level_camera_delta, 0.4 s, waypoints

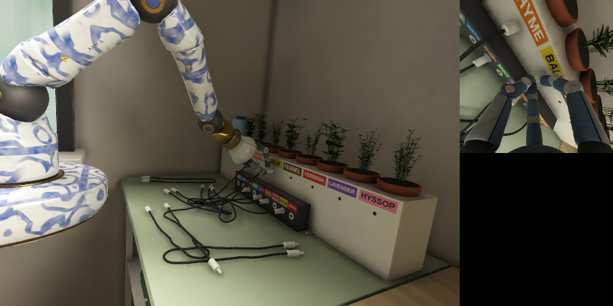R 125 186 835, 70 58 42, 69 -39 -62, 10, tips 0 -13 152, 13 8 146, -8 -5 151. Base. Camera 321, 1 17 99, 100 -8 0

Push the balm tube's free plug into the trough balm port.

R521496502501502498498t500518492i500500500m517493492
